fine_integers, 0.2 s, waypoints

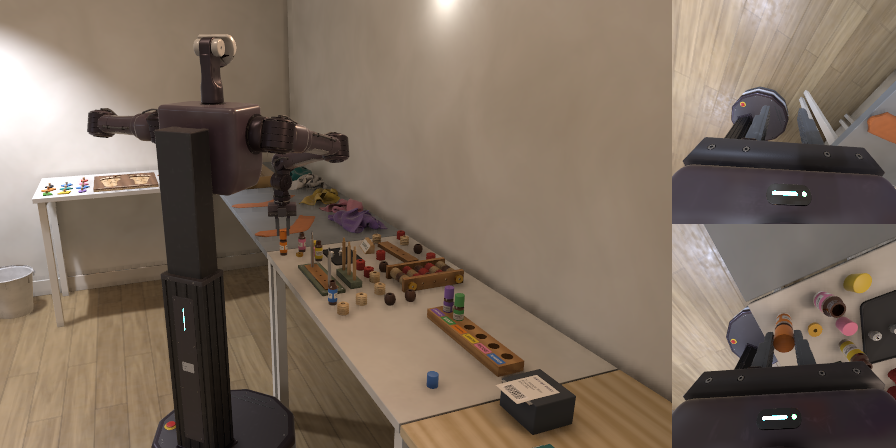R 425 -24 94, 0 -1 -100, 48 -88 0, 28. L 333 389 190, 0 0 -100, 94 -35 0, 40. Base. Camera -1463 -1118 809, 87 40 -30, 42 -91 0
42507,-2417,9400,30378,7784,-43,2750,33339,38931,19021,25753,17970,6,3969,0,0,0

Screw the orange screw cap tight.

42484,-2395,9231,31043,4974,-93,3950,33396,38917,18989,25761,17975,4,3969,-1,14,5
